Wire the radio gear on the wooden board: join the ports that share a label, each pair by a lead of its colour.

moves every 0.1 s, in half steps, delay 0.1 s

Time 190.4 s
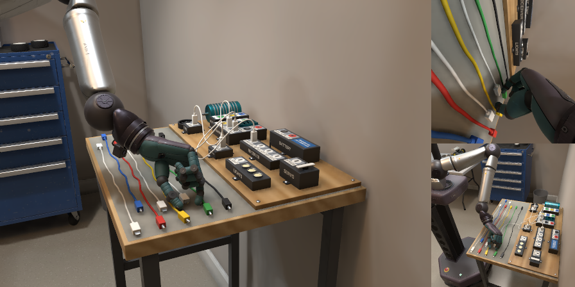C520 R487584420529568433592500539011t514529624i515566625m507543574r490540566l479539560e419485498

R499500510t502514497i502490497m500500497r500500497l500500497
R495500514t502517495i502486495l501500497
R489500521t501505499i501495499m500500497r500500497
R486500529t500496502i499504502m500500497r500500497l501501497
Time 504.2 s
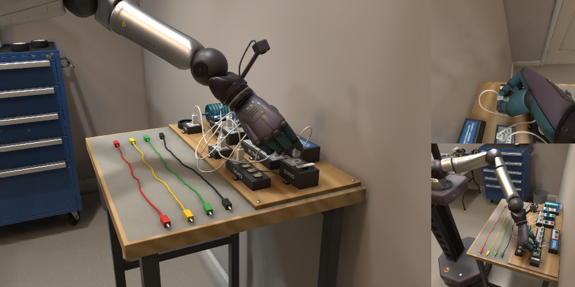C520 R541566445567569527525513404000t510536624i516556626m507544568r490541560l478541554e427491494

R498500498491498489500
hold
hold
hold
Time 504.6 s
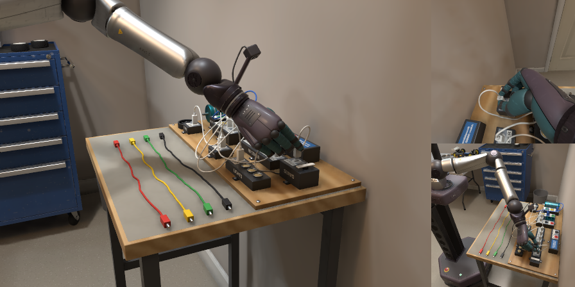C520 R541566446571566524527506404000t510536624i516556626m507544568r490541560l478541554e425494496

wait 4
R498498496
hold
hold
hold
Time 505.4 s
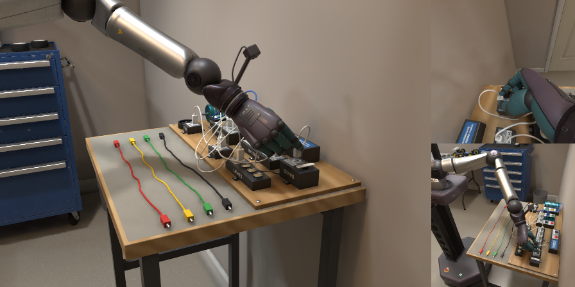C520 R541566445571566524527506404000t510536624i516556626m507544568r490541560l478541554e425494496

R498500498
R500504498
hold
R500506496
R498504496
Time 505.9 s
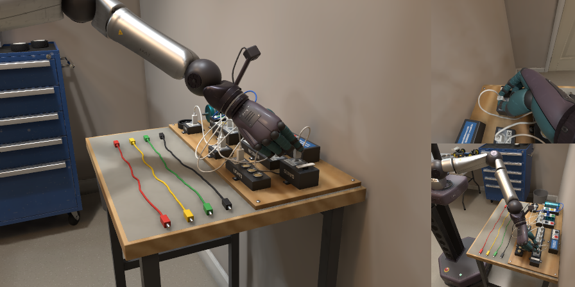C520 R541567446571566524527506404000t510536624i516556626m507544568r490541560l478541554e425494496

R498504496
hold
hold
hold
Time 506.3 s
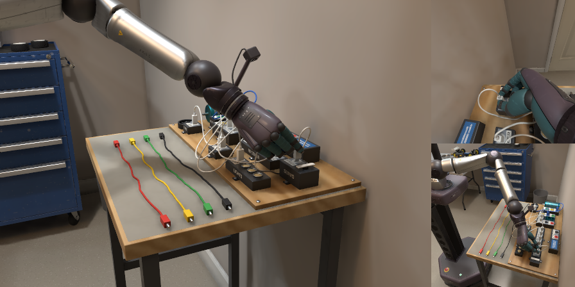C520 R541567445571566524527506404000t511536624i516556626m507544568r490541560l478541554e425494496

R493516476498496504500t501508498i502492497e547418447
R495508488500488502500t500510497i502489496m500500498r500501498l501500499e574354397
R500496500502486498500t500512497i502488496m500500497l501501498e570356394
R503490510t499514496i502487495r500501497e533428442
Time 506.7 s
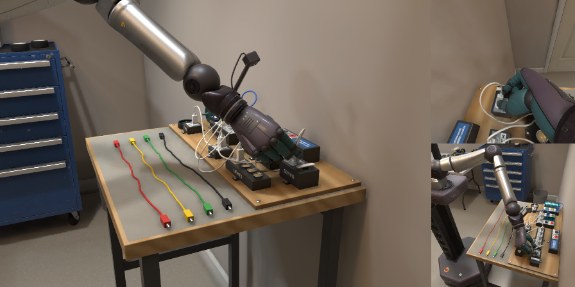C520 R540569443569567526529506405000t511535624i517556625m507544567r490542559l478541554e431485489

R496500496500504500500t500515495i502487495m500500497l500501498e480540533
R498500500500514500500t503511497i500492497m500501498r500501498e436632596
R500496508502518500500t506507499i500497499
R503490518502516498500i500496498m500500501r500500501
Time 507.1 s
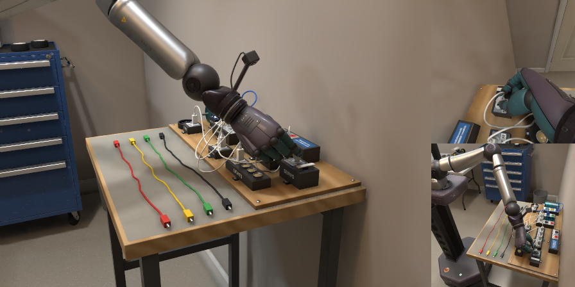C520 R540569443571567524527506404000t507536624i517554625m507545563r490543556l478542551e428489492

R503492516t505510498i501493498m500500501r500500501e437646552
R500494506500502498500t503512497i501491497r499500500e465584524
R500498502500490498500t505507498i501495498r500500499e496512502
R500498498500484498500t505507498i501495498r500499500l500499501e515468491
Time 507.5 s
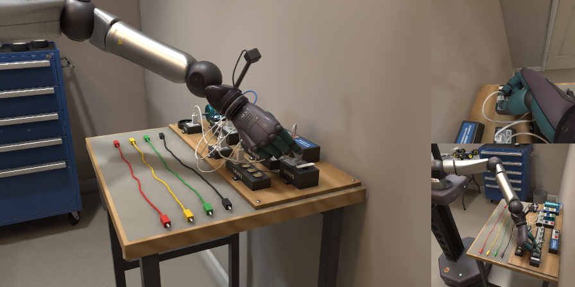C520 R541568446572566522523507403000t508536624i516555625m507545564r490543557l478542551e421505498

R500498494m500500501r500500501
hold
hold
hold
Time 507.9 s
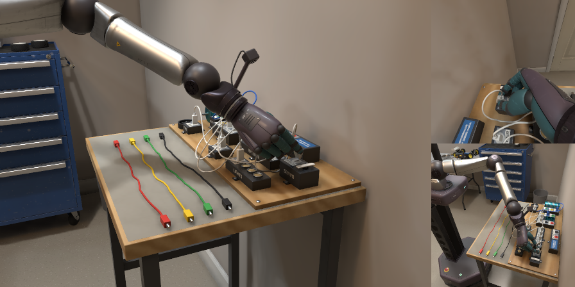C520 R541568446571566526529506405000t509536624i517555625m507545565r490542558l478541552e423501497

hold
R500496496
R500494498500500502500t503507499i500495499m500499501r500499501l501500501
R500494500498502508500t504506499i500496499m500499502
R500494500495504514500r500499502l501499502e506496498
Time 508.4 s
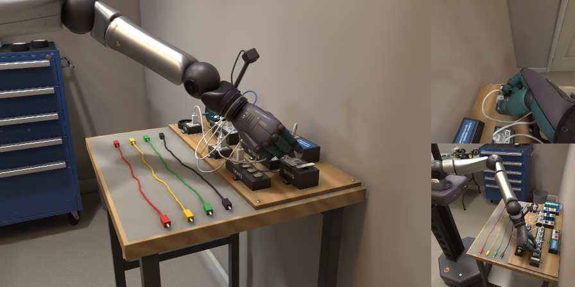C520 R541568446571566526529506405000t509536624i517555625m507545565r490542558l478541553e423500497

R502494498491506521500
R502492498488508527500m500500501
R502494500486510533500
R504494500484512537500
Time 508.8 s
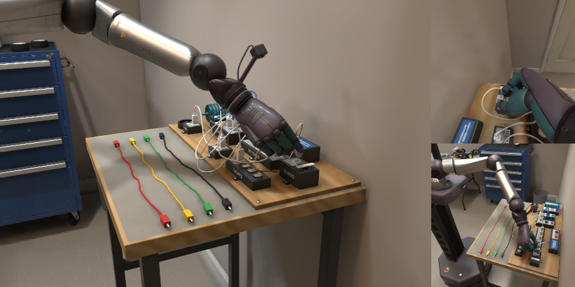C520 R541567446564574522527505404000t510535625i516556626m507544567r490541560l479540554e423502497

R504492498484514537500
R504494498482514537500
R504492500484512535500
R502494498488508527500
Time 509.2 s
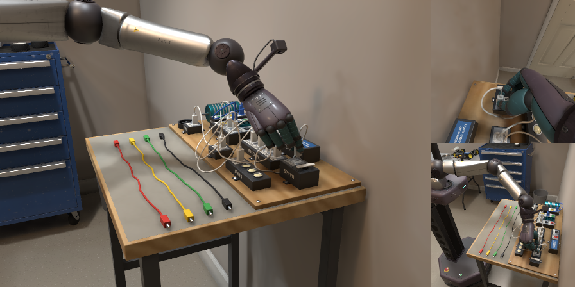C520 R542567446549587511519502402000t511535625i516556626m507544568r490541560l479540554e426507495

R502496498
hold
hold
hold
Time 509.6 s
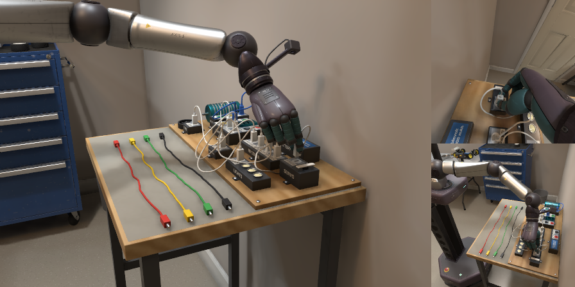C520 R542567446538592504515498401000t511535625i516556626m507544568r490541560l479540554e430507492

R500500502492498500500
R500502504484498503500
R500504504484498503500
R498504500490498501500
